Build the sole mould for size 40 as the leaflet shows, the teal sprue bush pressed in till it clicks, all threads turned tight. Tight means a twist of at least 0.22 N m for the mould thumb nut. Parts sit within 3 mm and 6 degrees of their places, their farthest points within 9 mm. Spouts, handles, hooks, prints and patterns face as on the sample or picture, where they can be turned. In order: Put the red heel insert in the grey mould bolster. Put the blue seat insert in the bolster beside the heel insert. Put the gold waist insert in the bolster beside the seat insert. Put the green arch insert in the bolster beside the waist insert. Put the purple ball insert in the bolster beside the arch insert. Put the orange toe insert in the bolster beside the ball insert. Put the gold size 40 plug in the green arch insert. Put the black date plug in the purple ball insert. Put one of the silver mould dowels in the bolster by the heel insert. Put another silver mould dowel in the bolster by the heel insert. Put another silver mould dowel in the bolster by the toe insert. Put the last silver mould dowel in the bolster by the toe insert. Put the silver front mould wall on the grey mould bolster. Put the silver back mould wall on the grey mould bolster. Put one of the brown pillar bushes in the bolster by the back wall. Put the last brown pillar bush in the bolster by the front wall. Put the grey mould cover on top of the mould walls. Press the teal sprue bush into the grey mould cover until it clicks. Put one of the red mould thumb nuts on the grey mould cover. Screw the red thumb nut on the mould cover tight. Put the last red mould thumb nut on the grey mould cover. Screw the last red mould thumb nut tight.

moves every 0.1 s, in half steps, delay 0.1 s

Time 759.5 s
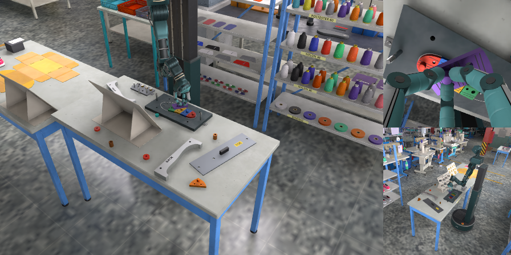C538 R479761651501600500427500568009t500487651i510506652m488507652e454741718

R380502513502540501500
R380502516499540502500
R381500518501540503500
R384500528501542503500
R388500537501544503500
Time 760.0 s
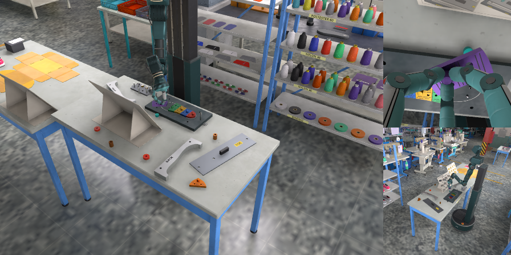C538 R447761656501600500456500590009t500487651i510506652m488507652e447743725

R394500550501542503500
R399500564502542501500
R406500575500544500500
R412500581501546503500
R414500582501548503500
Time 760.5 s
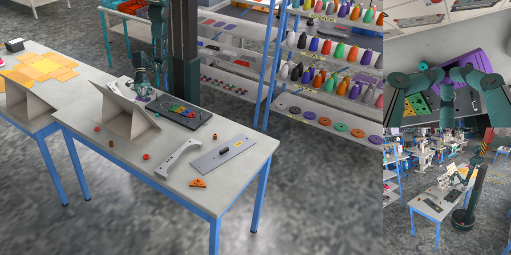C538 R421761672501600500495500600009t500487651i510506652m488507652e446744736

R414500582502550501500
R414500582502552501500
R415500583502552501500
R414500585502552501500
R413500584503552502500i481490488m520489487
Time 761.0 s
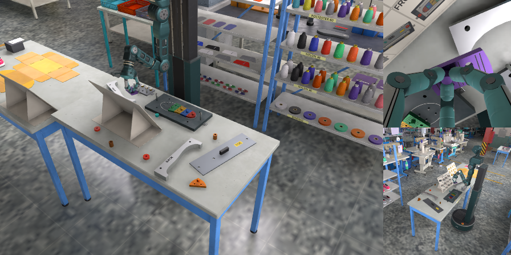C538 R399761694501600499540500592009t500487651i510506652m488507652e448744740

R413500584503550502500
R413500584502548501500
R415500588501546503500
R422500592502546501500
R439500599502546501500
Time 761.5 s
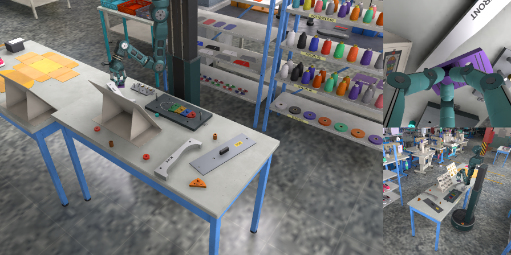C538 R377761717501600499575500566009t500487651i510506652m488507652e440744739

R460500610502546501500
R485500616503544502500
R508498617502544501500
R525498616502546501500
R532500616502546501500
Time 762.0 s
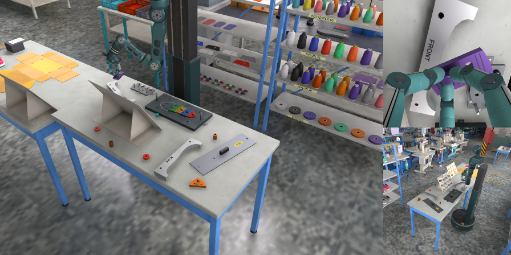C538 R371761746500600499595500530009t500487651i510506652m488507652e440744743

R533500614503546499500
R533500614503546499500
R532502616503548499500
R532504616503546499500
R532516613501544498500i481491488m520489487
